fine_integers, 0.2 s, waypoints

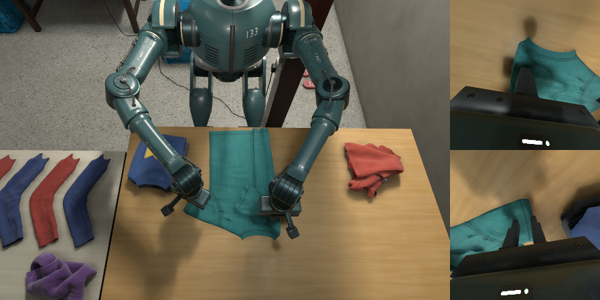R 582 -121 15, 0 0 -100, -51 -86 0, 24. L 638 128 37, 11 0 -99, -1 -100 0, 0. Base. Camera 804 -35 859, -43 2 -90, 1 100 2
58249,-12090,1452,30314,-8225,80,2381,63789,12817,3672,-31340,108,-1688,0,0,0,0

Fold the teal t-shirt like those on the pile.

58171,-12148,949,30390,-8231,-62,2399,61590,12590,6202,-31332,108,-1519,1252,-29,-27,0
